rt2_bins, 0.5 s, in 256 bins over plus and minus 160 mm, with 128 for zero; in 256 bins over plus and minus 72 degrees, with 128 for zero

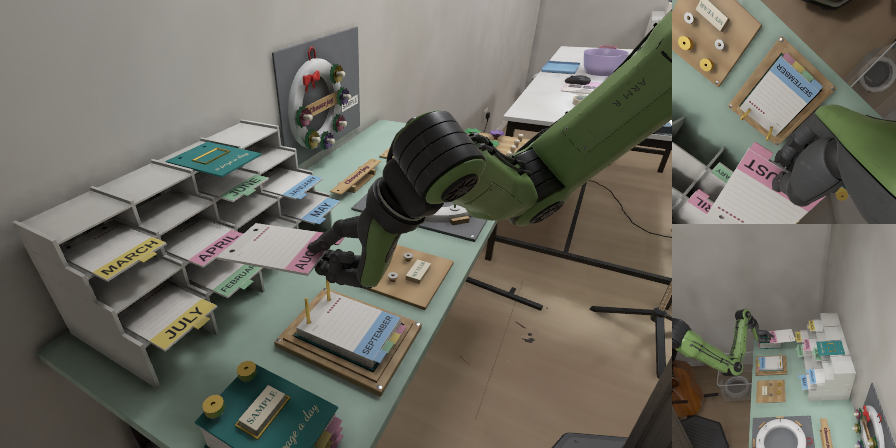R 480 -448 190, 41 -85 -32, -15 29 -95, 0, tips 15 41 123, 23 54 125, 6 53 125, -10 43 56. Base. Camera 728 -61 518, -50 -69 -53, -79 61 -5

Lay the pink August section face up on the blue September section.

0 127 128 128 128 128 128 255 128 128 128 128 128 128 128 128 128 128 128 128 128 128 131
